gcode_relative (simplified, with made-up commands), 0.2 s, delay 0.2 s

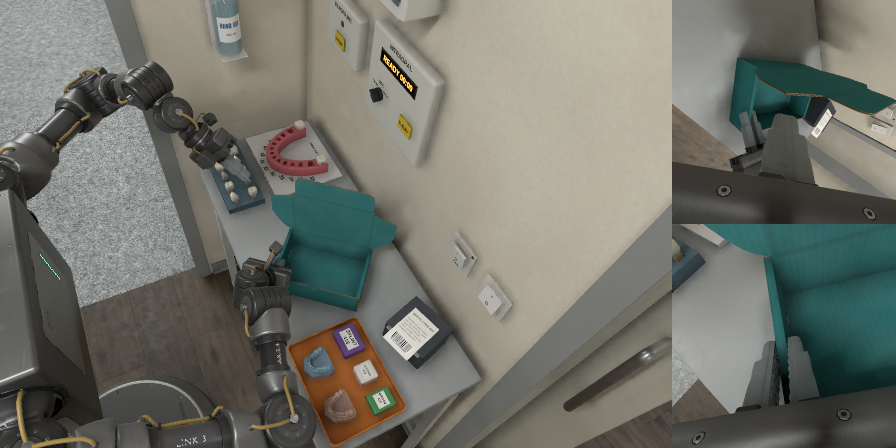R 566 82 65, 51 57 -65, 74 -67 0, 10. L 552 238 250, 54 -47 -69, 52 -46 72, 0. Base. Camera 354 -543 1122, 31 51 -80, 89 -45 5

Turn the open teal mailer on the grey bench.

T1 G91 G1 X8.9 Y12.6 Z-0.1 A0.0 B-0.1 C-7.6 S7.8
